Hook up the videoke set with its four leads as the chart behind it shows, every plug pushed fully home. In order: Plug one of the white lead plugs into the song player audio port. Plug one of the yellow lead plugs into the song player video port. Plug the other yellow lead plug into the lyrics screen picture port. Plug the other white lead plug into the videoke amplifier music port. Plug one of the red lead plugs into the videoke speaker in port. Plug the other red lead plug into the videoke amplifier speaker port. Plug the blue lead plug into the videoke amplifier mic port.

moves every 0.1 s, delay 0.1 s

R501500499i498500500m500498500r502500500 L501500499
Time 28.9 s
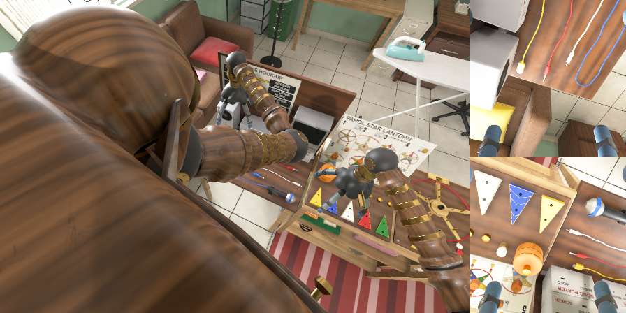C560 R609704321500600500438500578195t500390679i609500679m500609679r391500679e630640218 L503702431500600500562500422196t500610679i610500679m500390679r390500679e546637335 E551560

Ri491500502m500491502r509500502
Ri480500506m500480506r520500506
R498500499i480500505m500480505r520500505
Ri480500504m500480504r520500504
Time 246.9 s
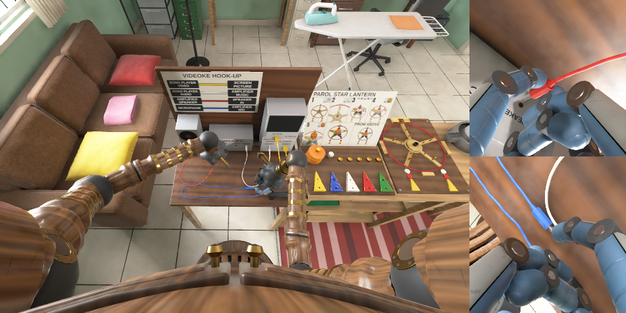C560 R531740346455589500589545499000t500522646i520500679m500476602r480500679e550677242 L476737386500595531498531405000t500478644i515499681m500525602r486499682e394650302 E500560

Rt500506491 L495500504500499501500
Rt500506490 L496500504
Rt500506491 L499499503
L500498503
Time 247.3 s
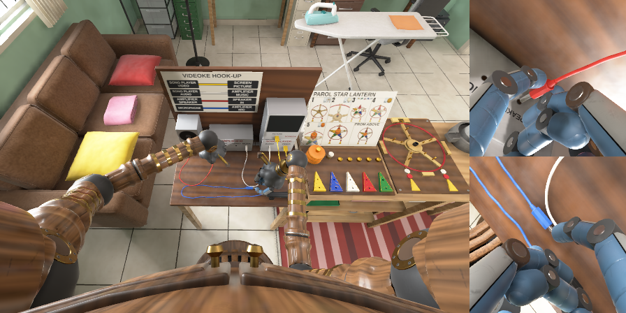C560 R531740346455589500589545499000t500523644i520500679m500476602r480500679e550677242 L474737388499595531498531405000t500478644i515499681m500524603r486499682e394649303 E500560

L501499503
Rt500506493 L501499505e501496506
Rt500506493 L500499506e501496507
Rt500505494 L500499506e502497505
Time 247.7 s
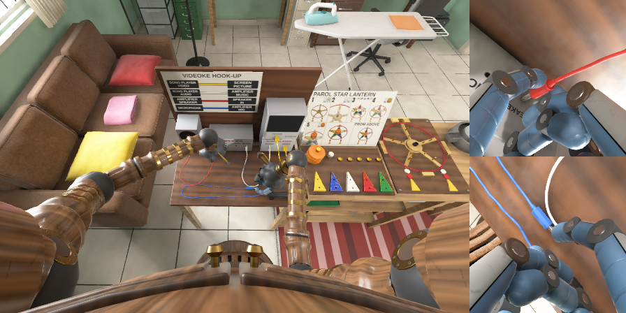C560 R530740346455589500589545499000t500522646i520500679m500475602r480500679e550677242 L474737390499595531498531405000t500478644i515499681m500525602r486499682e394648305 E500560

L501499506
hold
Rt500506493
Rt500506491
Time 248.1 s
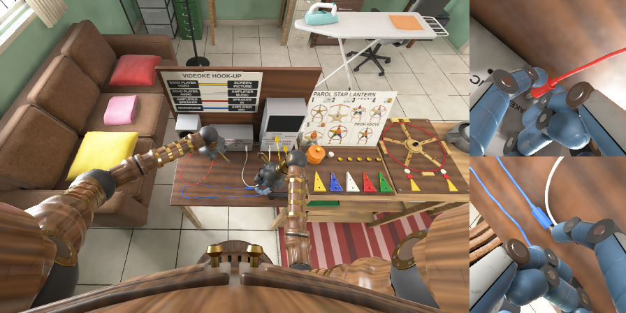C560 R530740346455589500589545499000t500522645i520500679m500476603r480500679e550677242 L474737392499595531498531405000t500478644i515501681m500524603r486501682e395648306 E500560

Rt500506490
Rt500506491 Lt500494492i508498501r492498501
Li508497501r492497501
Lt500494493i508496501r492496501
Li508499500r492499500
Rt500506493 Lt500494494i501501498r497501499
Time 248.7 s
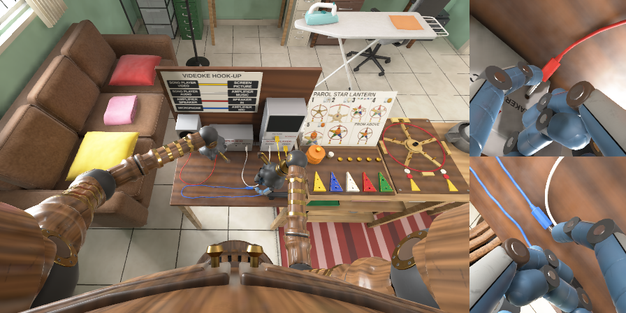C560 R531740346455589500589545499000t500523645i520500679m500476602r480500679e550677242 L474737392499595531498531405000t500478645i522498682m500525602r478498682e395648306 E500560

Rt500506494 Lt500494494i497502497r502502497
Rt500505494 Lr504501497
hold
Rt500506493 Lt500494492
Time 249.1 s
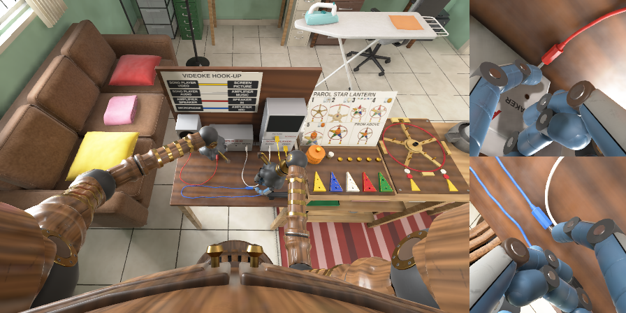C560 R531740346455589500589545499000t500522647i520500679m500476602r480500679e550677242 L474737392499595531498531405000t500478648i521500680m500525602r478500680e395648306 E500560

Rt500506491
Rt500506491 Lt500494492i499500500
Lt500494491
hold
L501501499t500494492
Rt500506493 L503510500501497500500t500494493
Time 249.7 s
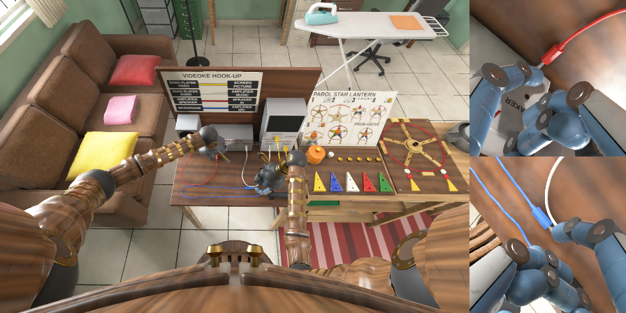C560 R531740346455589500589545499000t500523645i520500679m500476602r480500679e550677242 L474737392499595531498531405000t500478646i520500679m500525603r480500679e395648306 E500560

Rt500506494 L506519500503495500500t500494494
L507521499503495500500t500494493
Rt500506493 L505518499502496500500t500494490
L502514499t500494490e508503501
